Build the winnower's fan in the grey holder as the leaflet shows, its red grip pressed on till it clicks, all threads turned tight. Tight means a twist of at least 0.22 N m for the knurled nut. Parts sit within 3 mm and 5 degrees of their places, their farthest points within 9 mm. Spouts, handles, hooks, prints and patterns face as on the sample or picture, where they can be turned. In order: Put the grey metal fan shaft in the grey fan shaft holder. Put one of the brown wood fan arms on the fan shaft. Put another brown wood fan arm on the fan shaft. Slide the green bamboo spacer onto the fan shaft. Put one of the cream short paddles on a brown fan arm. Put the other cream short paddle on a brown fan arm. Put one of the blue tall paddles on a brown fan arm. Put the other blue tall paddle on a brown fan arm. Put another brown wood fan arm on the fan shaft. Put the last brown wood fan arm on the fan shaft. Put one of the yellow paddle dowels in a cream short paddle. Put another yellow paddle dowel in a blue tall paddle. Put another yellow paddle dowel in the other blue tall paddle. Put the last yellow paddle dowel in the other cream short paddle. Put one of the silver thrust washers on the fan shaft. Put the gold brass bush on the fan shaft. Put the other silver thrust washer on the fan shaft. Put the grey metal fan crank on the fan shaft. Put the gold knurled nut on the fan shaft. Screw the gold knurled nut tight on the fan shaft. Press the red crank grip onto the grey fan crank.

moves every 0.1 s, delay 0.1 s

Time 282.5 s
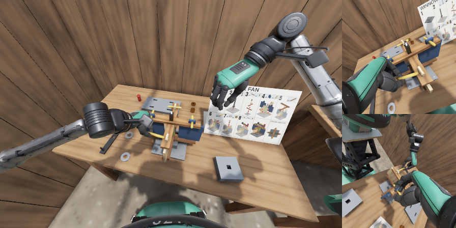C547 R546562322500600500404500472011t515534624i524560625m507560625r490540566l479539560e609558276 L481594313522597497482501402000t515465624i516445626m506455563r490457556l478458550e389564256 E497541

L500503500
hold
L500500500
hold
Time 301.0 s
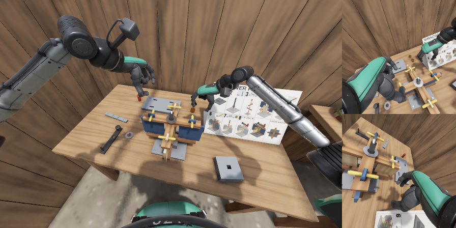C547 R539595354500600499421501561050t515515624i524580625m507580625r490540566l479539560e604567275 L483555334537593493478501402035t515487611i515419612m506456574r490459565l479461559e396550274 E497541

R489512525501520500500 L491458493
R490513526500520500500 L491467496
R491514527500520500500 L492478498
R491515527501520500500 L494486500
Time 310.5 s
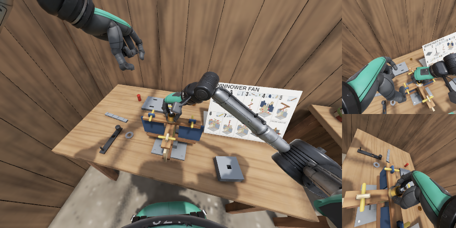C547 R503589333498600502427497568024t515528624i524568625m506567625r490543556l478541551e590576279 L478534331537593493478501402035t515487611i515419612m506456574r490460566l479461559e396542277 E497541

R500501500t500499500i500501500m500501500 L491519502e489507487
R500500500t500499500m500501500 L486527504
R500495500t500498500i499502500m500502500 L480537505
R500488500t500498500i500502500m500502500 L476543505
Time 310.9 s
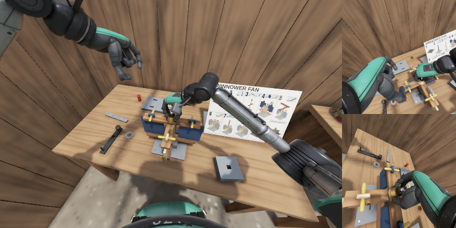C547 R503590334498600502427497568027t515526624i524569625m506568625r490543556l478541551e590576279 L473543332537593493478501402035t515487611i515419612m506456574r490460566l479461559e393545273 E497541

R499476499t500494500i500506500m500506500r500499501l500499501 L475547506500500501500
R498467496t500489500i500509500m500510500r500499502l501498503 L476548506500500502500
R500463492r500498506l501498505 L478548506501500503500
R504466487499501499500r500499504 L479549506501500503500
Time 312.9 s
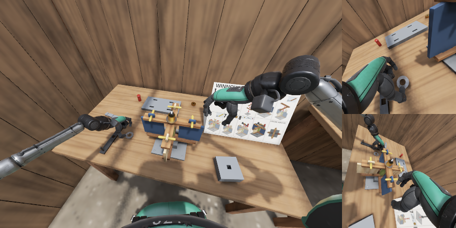C547 R542573318500600500431500573050t515514624i524579625m506579625r490540566l478539559e620562254 L440634343524597494478500402035t515487611i515419612m506456574r490460566l479461559e387568249 E497541

hold
hold
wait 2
L500503500
L500508501
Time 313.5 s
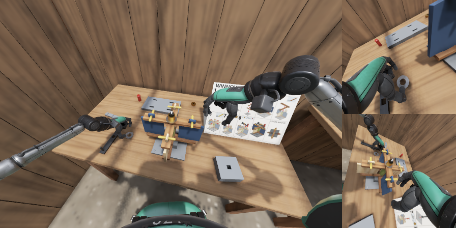C547 R542573318500600500431500573050t515514624i524579625m506579625r490540566l478539559e620562255 L440635343523597495478500402035t515487611i515419612m506456574r490460566l479461559e387568249 E497541

L501516501e503503504
L501521501500500499500e505505504
L500520500
L499517499
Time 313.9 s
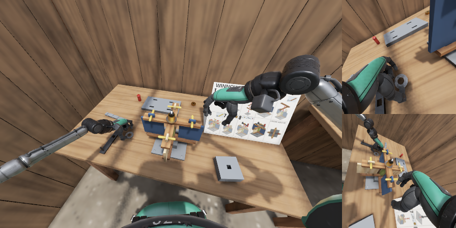C547 R542573318500600500431500573050t515514624i524579625m506579625r490540566l478539559e620562255 L440641343524597495478500402035t515487611i515419612m506456574r490460566l479461559e389569250 E497541

L500512500
L500508500
hold
hold
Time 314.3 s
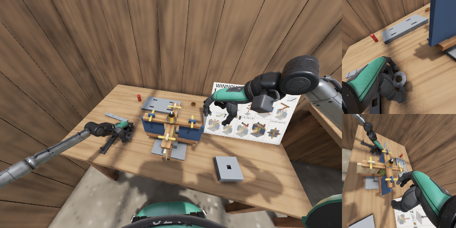C547 R542573318500600500431500573050t515514624i524579625m506579625r490540566l478539559e620562255 L440646343524597495478501402035t515487611i515419612m506456574r490460566l479461559e390571250 E497541

L500502500t501497497i501503496
L500503500t501495496i501505496
L501503500
Lt500497499i499500500
L501501499t501493498i501507498m500500499r500500499
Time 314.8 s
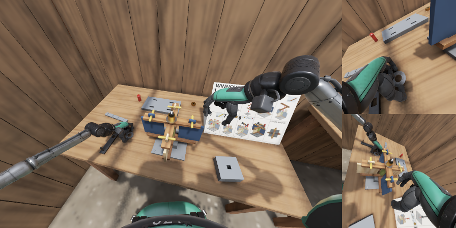C547 R542573318500600500431500573050t515514624i524579625m506579625r490540566l478539559e620562254 L440647343524597495478500402029t516483607i516423608m506456574r490460566l479461559e391572250 E497541

Lt501487496i502513495m500500497r500500497l501500497
L500501500t501489497
Lt501488497i502512496m500500497r500500497
Lt501487497i502513496m500500497r500500497l500500498
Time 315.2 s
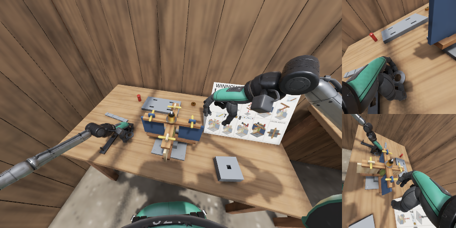C547 R542573318500600500431500573050t515514624i524579625m506579625r490540566l478539559e620562255 L440647343524597495478501402026t517481607i516425607m506456572r490460563l479461557e391572250 E497541

Lt500489497i502511497m500500497r500500497l500500498
L500500500t500491498i501509498m500500497r500500497l500499498
L500496500t500492498i501508498m500500497r500500497l501499498
L500490499t500493498i501507498m500500497l500499498
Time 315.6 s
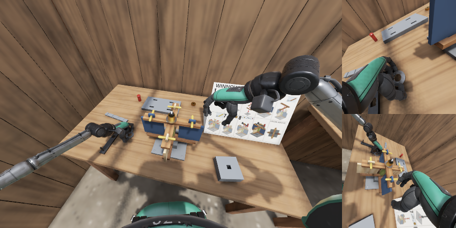C547 R542573318500600500431500573050t515514624i524579625m506579625r490540566l478539559e620562255 L440647343524597495478500402026t517481607i517425608m506456568r491460560l479461554e391572250 E497541

L501479499m500500497r500499498l500499498
L504468497t500494498i501506498m500500497
L508459492m500499498l500499499
L513454486t500495499i500505499r499499499l500499499
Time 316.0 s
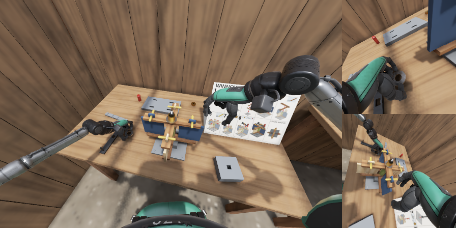C547 R542573318500600500431500573050t515514624i524579625m506579625r490540566l478539559e620562254 L441639343524597495478500402026t516481607i517425608m507456564r491460557l479459552e388569249 E497541

L516451483
L517450482r499499499
L517450483r500498499
L517450484t500496499
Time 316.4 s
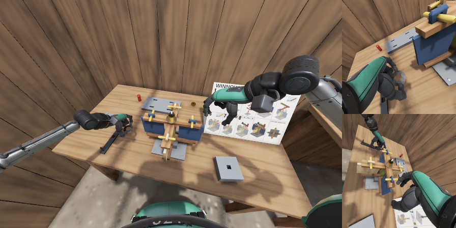C547 R542573318500600500431500573050t515514624i524579625m506579625r490540566l478539559e620562255 L447620336524597495478501402026t516481607i516425608m506455563r490459556l478458551e383562246 E497541

L518450486r500499500
L519450489i500504499
L523451492t500497499m500500501r500500501l500500501
L527453495e507497521
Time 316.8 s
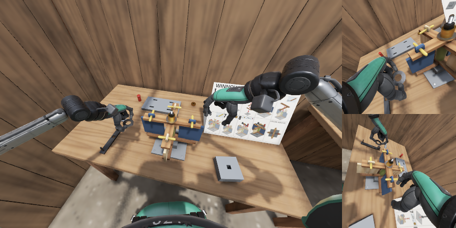C547 R542573318500600500431500573050t515514624i524579625m506579625r490540566l478539559e620562255 L454600331524597495478501402026t516481607i516425608m506455563r490457556l478458551e381557246 E497541

L533456497m500500501l501501501e512501529
L538461499i500503499m500500501r500500501
L543468501
L547473502m500501501r500501501l500500501
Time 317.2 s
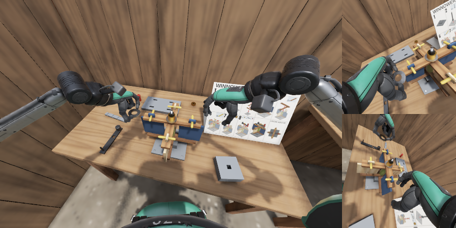C547 R542573318500600500431500573050t515514624i524579625m506579625r490540566l478539559e620562255 L467582329524597495478500402026t516481607i516425608m506455564r490457557l479459552e386557257 E497541

L551480503m500501501
L553487504
L551495504m500500501
L546501504
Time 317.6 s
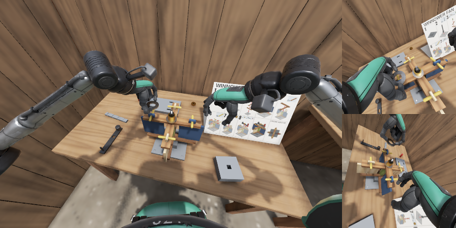C547 R542573318500600500431500573050t515514624i524579625m506579625r490540566l478539559e620562255 L487574331524597495478500402026t516481607i516425608m506456565r490458558l478459553e400560274 E497541

L535507503
L524510502
L512511501
L504509500
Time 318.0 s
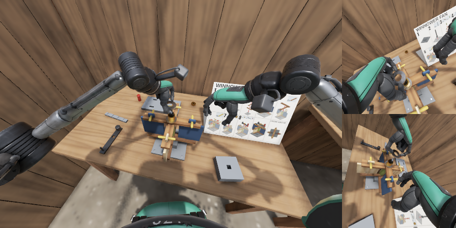C547 R542573318500600500431500573050t515514624i524579625m506579625r490540566l478539559e619562255 L502576332524597495478500403026t516481607i516425608m506456566r490458558l478459553e412562282 E497541

L500506500
hold
hold
L500500499
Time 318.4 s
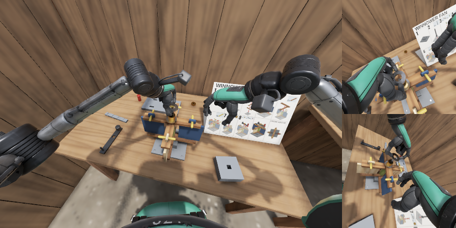C547 R542573318500600500431500573050t515514624i524579625m506579625r490540566l478539559e620562255 L503579332524597495478500402026t516481607i516425608m506456566r490458558l478459553e413563281 E497541

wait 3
L499501500501501499500
L498504500502501498500
L498508499503500497500e491503492
L498510499503500497500
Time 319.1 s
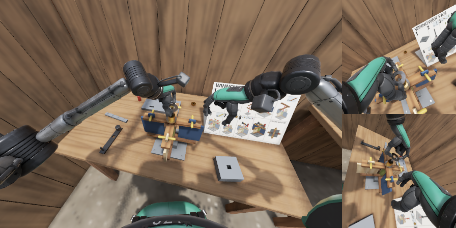C547 R542573318500600500431500573050t515514624i524579625m506579625r490540566l478539559e620562255 L503579332525597496477502403026t516481607i516425608m506456566r490458558l478459553e412564280 E497541

L499511500
L499512500
L500509500
L500506500
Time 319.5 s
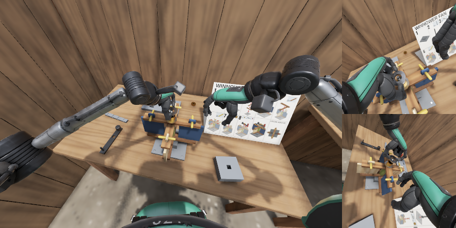C547 R542573318500600500431500573050t515514624i524579625m506579625r490540566l478539559e620562255 L503584332528596498477505403026t516481607i516425608m506456566r490458558l478459553e409566277 E497541

L500505500
L500505500
L500505500
L500504500
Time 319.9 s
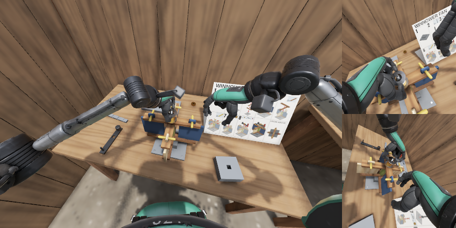C547 R542573318500600500431500573050t515514624i524579625m506579625r490540566l478539559e620562255 L503587332528596498477505403026t516481607i516425608m506456566r490458558l478459553e409567277 E497541

L500504500
L500504500
L500503500
hold
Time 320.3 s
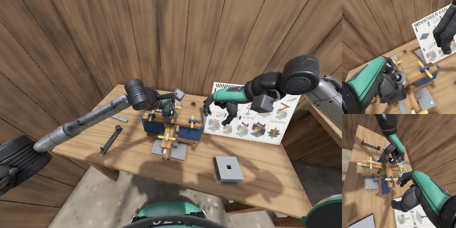C547 R542573318500600500431500573050t515514624i524579625m506579625r490540566l478539559e620562255 L503589332528596498477505403026t516481607i516425608m506456566r490458558l478459553e409568276 E497541

hold
hold
L499501499t500499500i500501500
Lt500501500i500501500
Lt499501500i500499500
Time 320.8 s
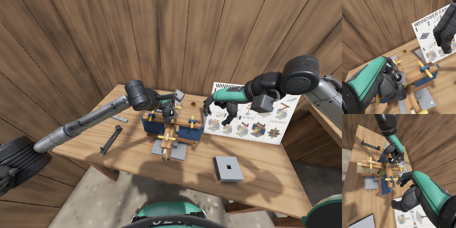C547 R542573318500600500431500573050t515514624i524579625m506579625r490540566l478539559e620562255 L503589332528596498477505403026t516481607i516425608m506456566r490458558l478459553e409568276 E497541

L500499500t499502501i500498500
L500495500t500503501i500497500
L500489500t500504502i499496502m500500501r500500501l500500501
L498483500500501500500t500504504i499495504m500501504r500501504l501502503
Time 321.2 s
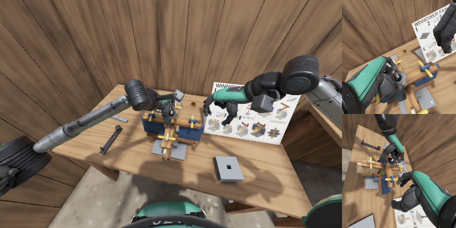C547 R542573318500600500431500573050t515514624i524579625m506579625r490540566l478539559e620562255 L502589332528596498477505403029t515483607i516423608m506456566r490458558l478459553e409568276 E497541

L494479502500503501500i499497503m500500506r500501505l500501504
L483481505500507501500m500500506r500501505l500500503
L470485507500512502500r500501503l500500502
L459491509501516503500r500500502l500500502
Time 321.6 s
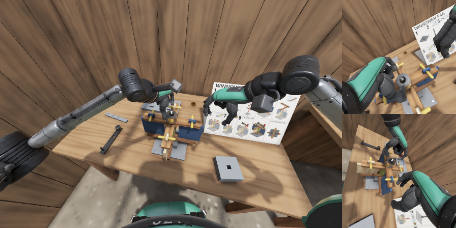C547 R542573318500600500431500573050t515514624i524579625m506579625r490540566l478539559e619562255 L499581333527596497472505404035t516487611i515419612m506456572r490460563l478460557e407565277 E497541

L453495509501518503500m500500501
L452501508501519503500r500500501
L454504507501519503500l501501501
L457508505501520503500
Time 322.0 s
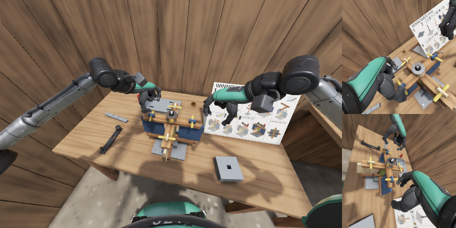C547 R542573318500600500431500573050t515514624i524579625m506579625r490540566l478539559e620562255 L481579336521597492450504413035t516487611i515419612m506456574r490460565l478460559e396560270 E497541

L459512503501520503500e485493485
L460515502502520503500
L462517501502519503500
L465520499502520503500
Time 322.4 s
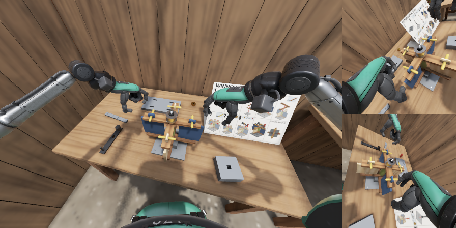C547 R542573318500600500431500573050t515514624i524579625m506579625r490540566l478539559e620562255 L464584338514598489429503430035t516487611i515419612m506456574r490460566l479461560e389557263 E497541

L467523498503520503500
L469526497503520502500
L471529497503520502500
L474531496503520502500
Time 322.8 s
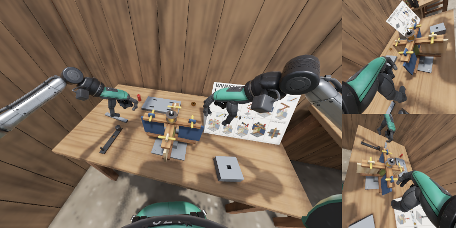C547 R542573318500600500431500573050t515514624i524579625m506579625r490540566l478539559e620562255 L450593337508599490412502452035t516487611i515419612m506456574r490460566l479461560e388558259 E497541

L476533496503519502500
L478535497503519502500
L480538498503520502500
L480539499504520502500
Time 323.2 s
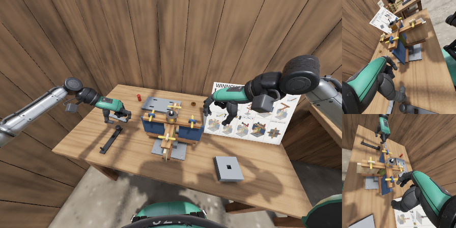C547 R542573318500600500431500573050t515514624i524579625m506579625r490540566l478539559e620562255 L439606336503600492402501478035t516487611i515419612m506456574r490460566l479461560e389561259 E497541

L478540501504520501500
L474540504504519501500
L472539506503519501500
L471533507503517501500
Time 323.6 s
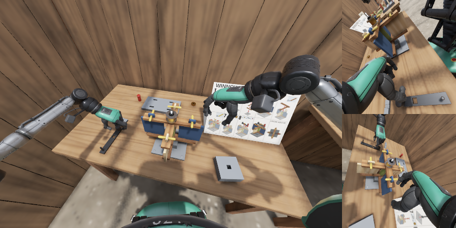C547 R542573318500600500431500573050t515514624i524579625m506579625r490540566l478539559e620562255 L430623336500600497400500506035t516487611i515419612m506456574r490460566l479461560e394566263 E497541

L472525506503514501500
L478516504502509501500
L486509502501505500500
L493504501501503500500
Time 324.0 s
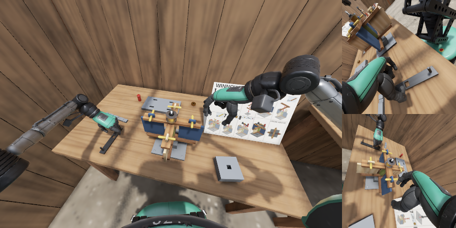C547 R542573318500600500431500573050t515514624i524579625m506579625r490540566l478539559e620562254 L418634339499600500403499525035t516487611i515419612m506456574r490460566l479461560e400567269 E497541

hold
hold
hold
hold
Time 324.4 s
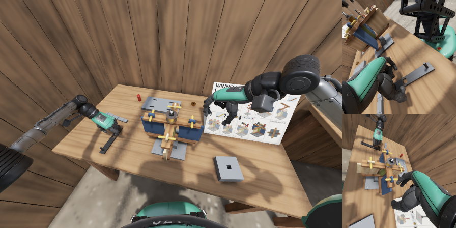C547 R542573318500600500431500573050t515514624i524579625m506579625r490540566l478539559e620562255 L417635339499600501404499528035t516487611i515419612m506456574r490460566l479461560e401567270 E497541

L499504500
L499509501
L500516501
L500521502
L500521501
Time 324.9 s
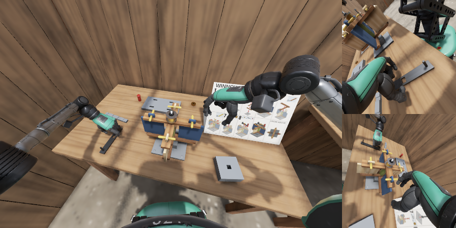C547 R542573318500600500431500573050t515514624i524579625m506579625r490540566l478539559e620562255 L416639339499600501404499528035t516487611i515419612m506456574r490460566l479461560e403567272 E497541

L499517501500500501500
L499512500
L500508500
L500505499t499501500
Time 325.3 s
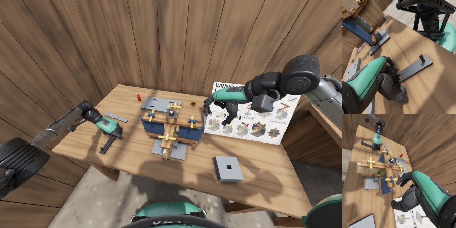C547 R542573318500600500431500573050t515514624i524579625m506579625r490540566l478539559e620562255 L416646340499600501404498528035t516487611i515419612m506456574r490460566l479461560e408569275 E497541

hold
Li500500501
hold
Lt500497497i501503497
Lt500495496i501505497
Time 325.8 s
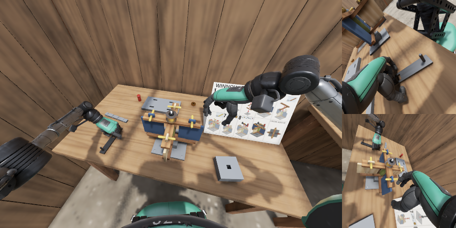C547 R542573318500600500431499573050t515514624i524579625m506579625r490540566l478539559e620562255 L416646340499600501404498528035t516488610i515419611m506456574r490460566l479461560e408569275 E497541

Li501505497
L500502500t501496498i501504499
Lt501495500i501505500
Lt501495500i501505500
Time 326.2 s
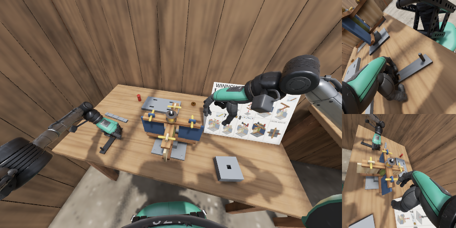C547 R542573318500600500431500573050t515514624i524579625m506579625r490540566l478539559e620562255 L416647340499600501404498528026t516482606i516425608m506456574r490460566l479461559e409569275 E497541

Li500505500
Li500505500
Lt500499500i500505500
Lt500498500i501505500
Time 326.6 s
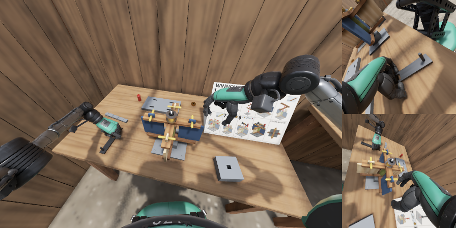C547 R542573318500600500431500573050t515514624i524579625m506579625r490540566l478539559e620562255 L416647340499600502404498528019t517477607i517432608m506456574r490460566l479461559e409569275 E497541

Lt500496500i500501500
Lt501496500
Lt500500499i500502499
Lt501493497i502509496m500500499r500500499l500500499
Lt501485494i503516492m500500497r500500497l500500497
Lt502480492i504520489
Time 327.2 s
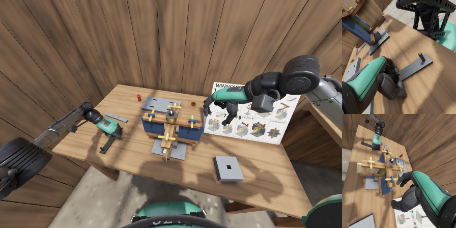C547 R542573318500600500431500573050t515514624i524579625m506579625r490540566l478539559e620562255 L416647340499600502404498528015t517475606i518434608m506456573r490460565l479461559e409569275 E497541

Lm500500497r500500497l501500497
Lt502479492i504521489m500500497r500500497
L499502499t502480491m500500497r500500497l501499498
Lm500500497r500500497l500500498
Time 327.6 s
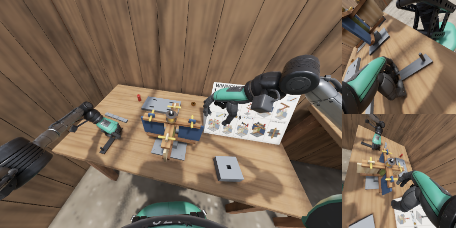C547 R542573318500600500431500573050t515514624i524579625m506579625r490540566l478539559e620562255 L416647340498600501404498528014t517474607i518434608m506456569r491460561l480461555e409569275 E497541

hold
Lm500500497r499499497l500500498
hold
Lm500500497l500499498
hold
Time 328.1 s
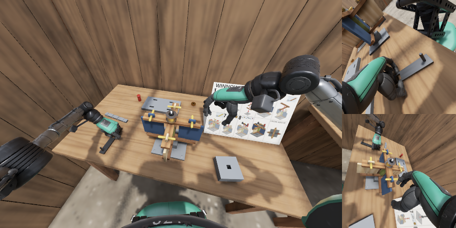C547 R542573318500600500431500573050t515514624i524579625m506579625r490540566l478539559e620562255 L416647340498600502404498528014t518474607i519434608m507456565r490460558l479460553e409569275 E497541

R500500500 L499502499
R503500500 L499498499m500499499r500498499l500499499
R508500501 L499491499
R517499501 L501478499500496500500t501481491i502519489l500499499e480494488
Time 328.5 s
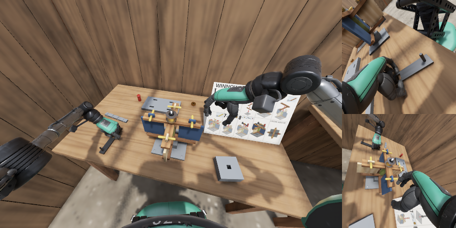C547 R543573317500600500431500573050t515514624i524579625m506579625r490540566l478539559e620561254 L416646340498600501404498528015t518474607i519434609m507456563r490458557l478459551e408569275 E497541

R526499501 L505464499500492500500t501480490r500499499e472491481
R535499500 L512454497500488500500t502479489i499520487e468491475
R540500501 L519449495500484499500e469491473
R539500502 L523446493500481499500t507479489
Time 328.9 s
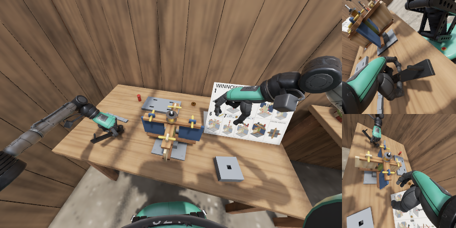C547 R554573318500600501431499573050t515514624i524579625m506579625r490540566l478539559e624559246 L419632339498600501401498516014t515474608i523435609m507455563r490457556l478458551e399566268 E497541

R532499501 L525448490500480499500
R522500500 L525453487500480499500
R514500500 L523456484500480499500
R507500500 L522457483500480499500i504519489
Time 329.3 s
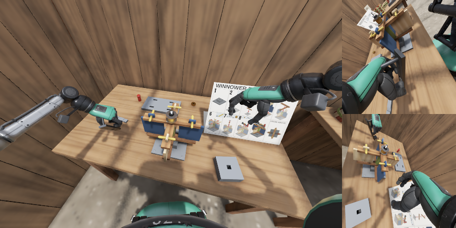C547 R566573319499600500431499573050t515514624i524579625m506579625r490540566l478539559e623564239 L430613335499600501401499488014t519474608i517435608m507455563r490457556l478458551e388562256 E497541

L522458483500480500500
L524461484500480500500
L527463487500480499500
L532466491499481499500
